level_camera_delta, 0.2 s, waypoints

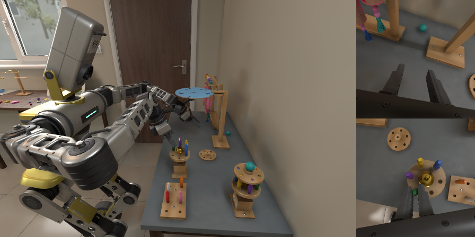R -26 375 576, 40 91 13, 31 0 -95, 11. L 112 435 868, 72 69 3, 4 0 -100, 42. Base. Camera 513, 0 42 91, 100 1 0

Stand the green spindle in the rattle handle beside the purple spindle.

R500500500500500500503 L500500500500501501500 B499500500
